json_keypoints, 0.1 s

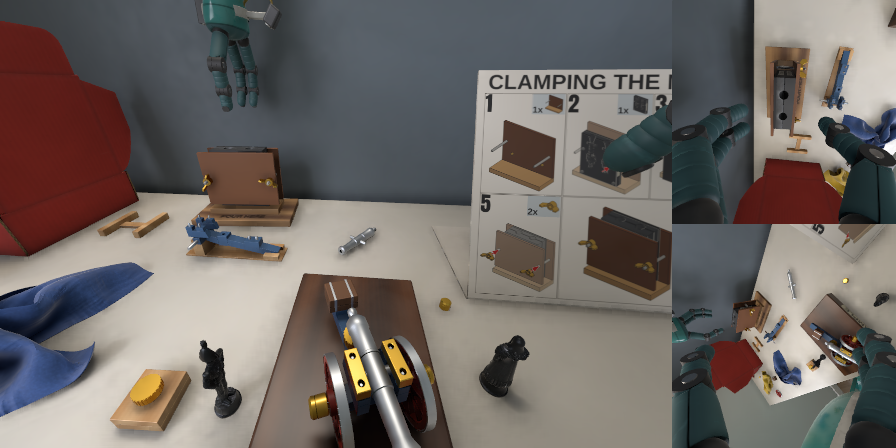R 357 107 279, 12 65 -75, -16 -73 -66, 126, tips 0 -85 140, 12 84 141, -12 84 141. L 387 525 227, -3 4 -100, -72 -69 -1, 78, tips 0 48 145, 12 -47 146, -12 -47 147. Base. Head 45 30. Camera 172 64 248, 61 61 -50, 71 -71 0
{"right": {"points": [341.7, 28.8, 369.0, 368.0, 160.4, 327.7, 345.3, 53.5, 230.8], "thumb": [0.0, -85.4, 139.6], "index": [11.5, 83.8, 140.8], "middle": [-11.5, 83.8, 140.5]}, "left": {"points": [390.7, 520.2, 347.0, 351.5, 491.5, 226.9, 422.3, 558.7, 227.4], "thumb": [0.0, 47.7, 145.5], "index": [11.5, -47.1, 146.4], "middle": [-11.5, -47.0, 146.7]}, "base": [0.0, 0.0, 0.000], "head": [0.786, 0.522]}

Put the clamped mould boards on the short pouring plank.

{"right": {"points": [341.7, 28.8, 369.1, 367.9, 160.4, 327.8, 345.3, 53.5, 230.9], "thumb": [0.0, -85.3, 139.7], "index": [11.5, 83.9, 140.7], "middle": [-11.5, 83.9, 140.5]}, "left": {"points": [390.6, 520.4, 347.9, 351.0, 491.4, 227.8, 422.4, 559.4, 228.2], "thumb": [0.0, 48.2, 145.4], "index": [11.5, -47.4, 146.4], "middle": [-11.5, -48.0, 146.7]}}
